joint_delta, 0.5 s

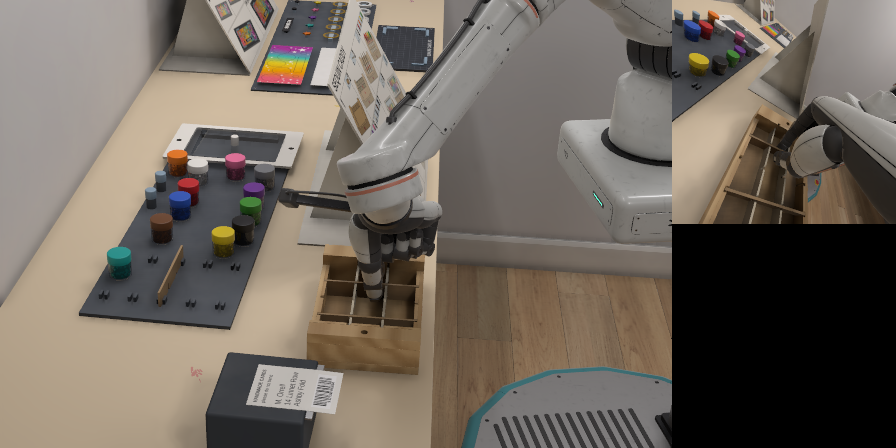R joints -38 52 71 -59 115 115, 554 261 38, -3 -8 -100, -33 -94 9, 0, tips 22 57 176, 24 75 178, 9 64 89, -14 61 79, -31 60 72. Torso joints 523. Base. Camera 801 1549 859, -13 -86 -49, -99 13 2

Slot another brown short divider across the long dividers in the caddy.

R500491502496508492500t500496500i500504500m500500500r499500500l501500500 B500500500
